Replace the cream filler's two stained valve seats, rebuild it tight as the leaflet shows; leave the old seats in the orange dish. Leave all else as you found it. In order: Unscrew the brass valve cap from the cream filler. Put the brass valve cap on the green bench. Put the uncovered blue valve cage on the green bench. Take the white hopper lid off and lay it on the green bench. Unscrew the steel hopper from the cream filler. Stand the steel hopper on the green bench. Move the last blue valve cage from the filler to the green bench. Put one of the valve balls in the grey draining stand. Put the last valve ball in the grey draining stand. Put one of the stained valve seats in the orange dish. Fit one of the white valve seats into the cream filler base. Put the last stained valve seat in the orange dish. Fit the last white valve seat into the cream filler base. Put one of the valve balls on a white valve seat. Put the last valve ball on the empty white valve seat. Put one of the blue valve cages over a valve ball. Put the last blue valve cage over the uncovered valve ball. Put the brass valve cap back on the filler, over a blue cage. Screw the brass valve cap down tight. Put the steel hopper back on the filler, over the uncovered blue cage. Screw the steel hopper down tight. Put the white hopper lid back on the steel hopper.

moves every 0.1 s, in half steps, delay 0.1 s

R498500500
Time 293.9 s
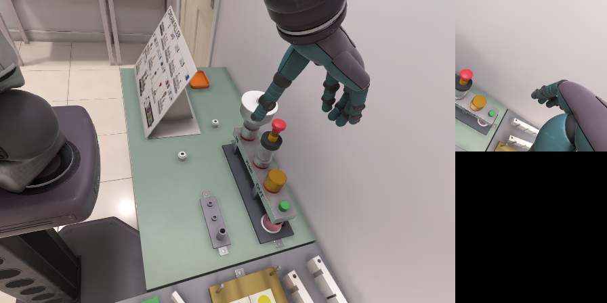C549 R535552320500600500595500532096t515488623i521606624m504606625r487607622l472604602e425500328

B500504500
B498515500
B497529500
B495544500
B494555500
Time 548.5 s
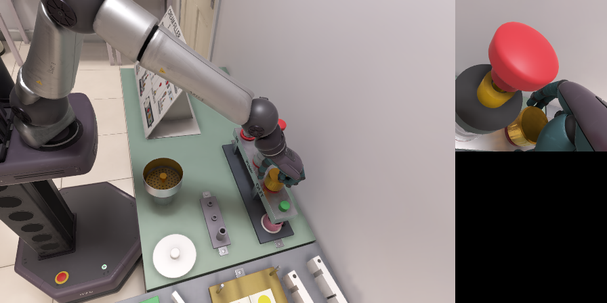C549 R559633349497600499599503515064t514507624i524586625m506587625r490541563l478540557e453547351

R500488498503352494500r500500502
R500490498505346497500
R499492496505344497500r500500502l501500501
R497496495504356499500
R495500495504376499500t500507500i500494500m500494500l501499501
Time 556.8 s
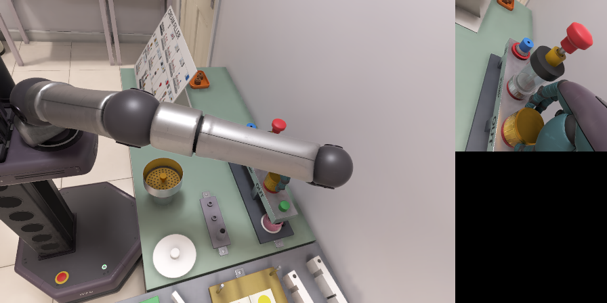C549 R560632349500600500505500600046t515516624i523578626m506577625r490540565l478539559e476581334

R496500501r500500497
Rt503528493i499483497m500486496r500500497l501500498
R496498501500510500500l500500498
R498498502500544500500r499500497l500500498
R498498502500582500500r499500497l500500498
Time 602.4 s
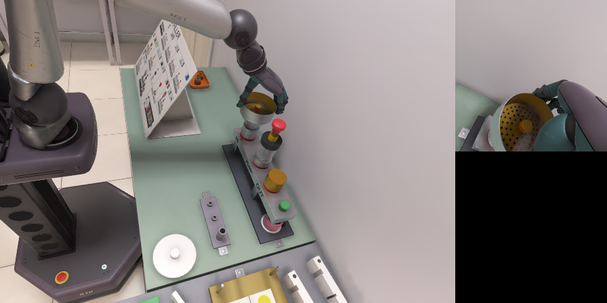C549 R544610394498600500600502504096t515493624i522607624m504603625r487598622l472597606e433535375

R500500498498624498500
R501500496498622498500
R501500496496612497500t500549500i498471505
R501500496496590497500t499523503i499487504m500490501r500498500
R501500496496560499500t500501500i500501500m500501500r500501500
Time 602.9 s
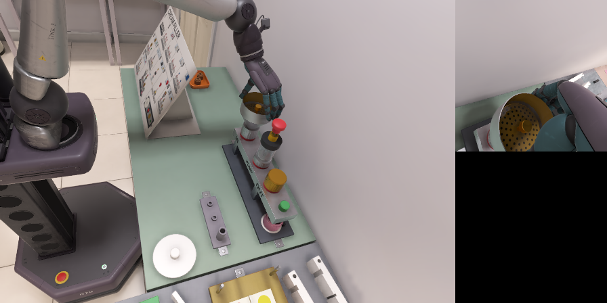C549 R544610394500600501575501434096t515492624i522605624m504602625r487596622l472597606e440538387

R499500496498534500500t500499500i500503499m500503500r500503500l500502499
Rt501498499i500505497m500505499r500505500l500504498
Rt501492497i500512492m500513495r500518495l500515491
Rt500487493i499511491m500511495
Rt500490493i499508493m500507496l500510493
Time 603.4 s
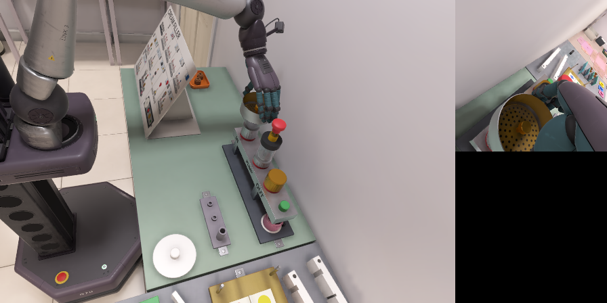C549 R545610394500600500560500420096t516485622i522614621m504611623r487608620l472606601e442539390

Rt499496497i499500500
Rt500502500i500497503
Rt500502501
hold
R498498500500484500500
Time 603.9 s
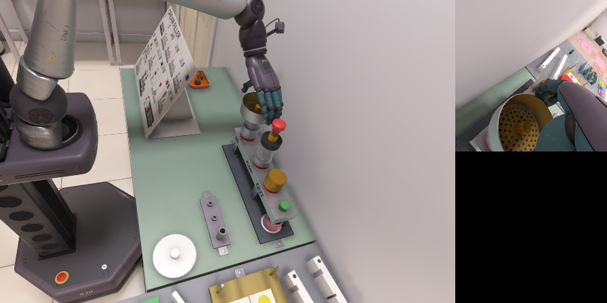C549 R545610394500600500560500420096t515479618i521615619m504615620r487615617l472612597e442539390

R498498500500458500500
R498498498500424500500
R496498497500396500500
R496498497500380500500
R498498498500378498500
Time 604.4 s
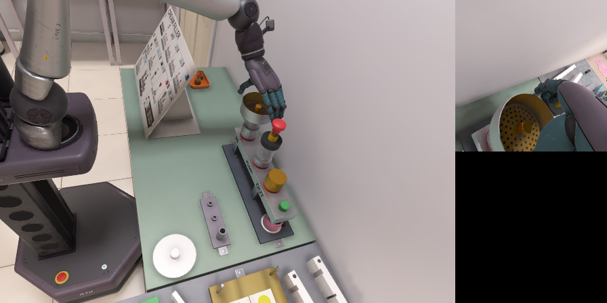C549 R544610394499600500586501449096t515479618i521615619m504615620r487615617l472612597e436536382

R498498498500382498500e484492426
R501498496501386496500
R501496496503388496500
R501496496503388496500
R500494498502378498500
